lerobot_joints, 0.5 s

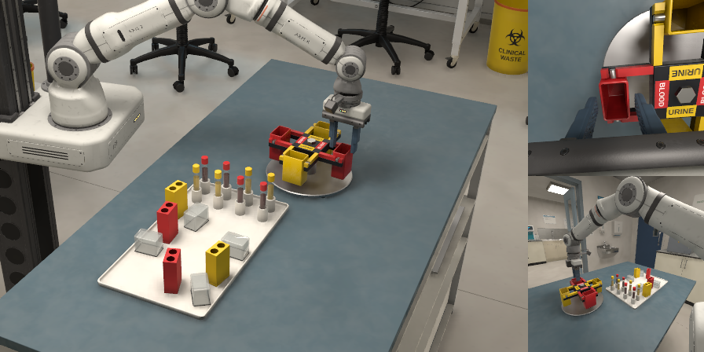R joints -5 55 64 0 61 110, 749 60 120, 0 0 -100, -97 26 0, 46. Torso joints 570. Base. Camera 920 -1674 1093, -18 83 -53, 97 23 3
{"j1.pos": -5.0, "j2.pos": 54.9, "j3.pos": 64.2, "j4.pos": 0.1, "j5.pos": 60.9, "j6.pos": 110.0, "grip.pos": 42, "t1.pos": 570.0, "forward.pos": 0.0, "left.pos": 0.0, "turn_left.pos": 0.0}

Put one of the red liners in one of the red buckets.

{"j1.pos": 0.1, "j2.pos": 42.4, "j3.pos": 81.9, "j4.pos": 0.1, "j5.pos": 55.6, "j6.pos": 103.5, "grip.pos": 42, "t1.pos": 569.9, "forward.pos": -0.1, "left.pos": 0.0, "turn_left.pos": 0.0}
